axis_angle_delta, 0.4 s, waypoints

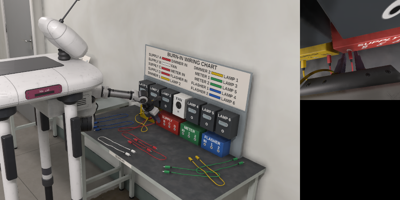R 867 163 50, 56 1 -83, 2 -100 0, 25. Camera -460 -1277 922, 62 70 -35, 76 -65 4

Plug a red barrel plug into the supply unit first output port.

position: -6.5 -0.1 4.2; rotation: 0.00 -1.00 0.00 0.5
